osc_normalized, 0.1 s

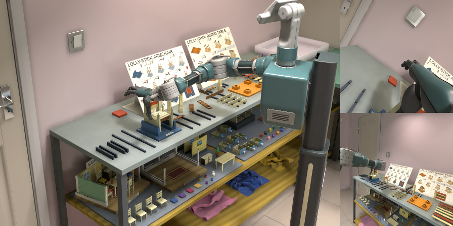R 675 1 113, 40 -14 -91, 85 -31 42, 96, tips 15 -36 106, 21 130 107, 4 130 108, -12 131 104, -31 125 83. Base. Camera -211 1771 1037, 34 -83 -43, -92 -38 1

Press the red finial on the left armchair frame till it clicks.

[-0.001, -0.002, -0.017, 0.000, 0.000, 0.000, -1.00, 0.000, 0.000, 0.000, 0.000, 0.000, 0.000, 0.000, 0.000, 0.000, 0.000, 0.000, 0.000, 0.000, 0.000, 0.000, 0.000, 0.000, 0.000]
